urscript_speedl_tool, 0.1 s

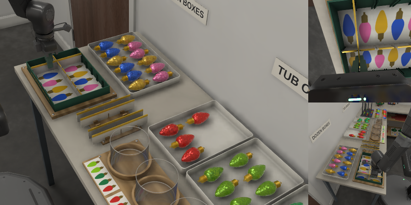R -370 923 1269, 0 100 0, 53 0 -85, 2. Base. Camera 1722, 3 66 75, 100 -4 0

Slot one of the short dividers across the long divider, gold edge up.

speedl(in_tool([0.000, 0.001, 0.015, 0.00, 0.00, 0.00]), a=5)
rq_move(254)
set_base([0.000, 0.000, 0.00])
